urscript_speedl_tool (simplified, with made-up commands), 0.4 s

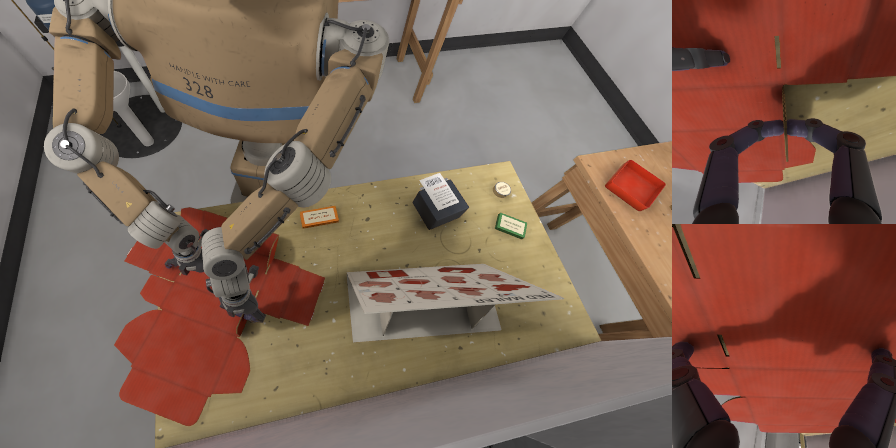R -338 893 212, -6 98 -21, 95 -1 -31, 126, tips 0 -102 126, 0 103 128. L -196 844 103, -7 98 -20, 95 0 -32, 0, tips 0 8 129, 0 -6 130. Base. Camera 889, 5 91 40, 100 -5 0

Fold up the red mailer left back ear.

right: speedl(in_tool([0.000, 0.000, 0.000, 0.00, 0.00, 0.00]), a=5)
right: rq_move(0)
right: set_thumb([0.000, 0.000, 0.000])
right: set_index([0.000, -0.001, 0.003])
left: speedl(in_tool([0.033, 0.000, -0.015, 0.00, 0.06, 0.00]), a=5)
left: rq_move(255)
left: set_thumb([0.000, -0.003, -0.002])
left: set_index([0.000, 0.003, -0.002])
set_base([0.000, 0.000, 0.000])
